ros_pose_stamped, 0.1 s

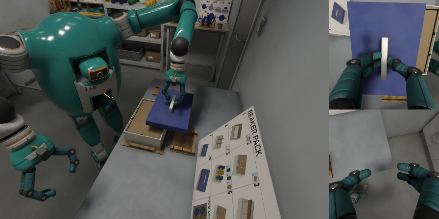R 479 -304 185, 46 12 -88, 34 -94 5, 53, tips 0 -36 133, 12 34 134, -12 35 134. L 438 192 171, 10 -18 -98, -87 -50 1, 9, tips 0 13 145, 12 -13 146, -12 -12 147. Base. Camera 809 -267 645, -50 55 -67, 72 70 3
right_pose: {position: {x: 0.4788, y: -0.3039, z: 0.1850}, orientation: {x: -0.953, y: -0.175, z: -0.246, w: 0.017}}
right_gripper: {position: 0.0532}
right_thumb: {thumb_x: 0.0000, thumb_y: -0.0359, thumb_z: 0.1328}
right_index: {index_x: 0.0115, index_y: 0.0342, index_z: 0.1337}
right_middle: {middle_x: -0.0115, middle_y: 0.0348, middle_z: 0.1338}
left_pose: {position: {x: 0.4379, y: 0.1917, z: 0.1708}, orientation: {x: 0.861, y: -0.497, z: 0.088, w: 0.056}}
left_gripper: {position: 0.0090}
left_thumb: {thumb_x: 0.0000, thumb_y: 0.0134, thumb_z: 0.1452}
left_index: {index_x: 0.0115, index_y: -0.0130, index_z: 0.1464}
left_middle: {middle_x: -0.0115, middle_y: -0.0124, middle_z: 0.1469}
base: {forward: 0.0000, left: 0.0000, turn_left: 0.000}

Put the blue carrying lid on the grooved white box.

right_pose: {position: {x: 0.4789, y: -0.3038, z: 0.1850}, orientation: {x: -0.953, y: -0.175, z: -0.246, w: 0.017}}
right_gripper: {position: 0.0536}
right_thumb: {thumb_x: 0.0000, thumb_y: -0.0362, thumb_z: 0.1328}
right_index: {index_x: 0.0115, index_y: 0.0339, index_z: 0.1338}
right_middle: {middle_x: -0.0115, middle_y: 0.0349, middle_z: 0.1338}
left_pose: {position: {x: 0.4292, y: 0.1655, z: 0.1676}, orientation: {x: 0.861, y: -0.498, z: 0.089, w: 0.058}}
left_gripper: {position: 0.0000}
left_thumb: {thumb_x: 0.0000, thumb_y: 0.0005, thumb_z: 0.1397}
left_index: {index_x: 0.0115, index_y: -0.0048, index_z: 0.1430}
left_middle: {middle_x: -0.0115, middle_y: -0.0018, middle_z: 0.1431}
base: {forward: -0.0001, left: 0.0001, turn_left: 0.000}
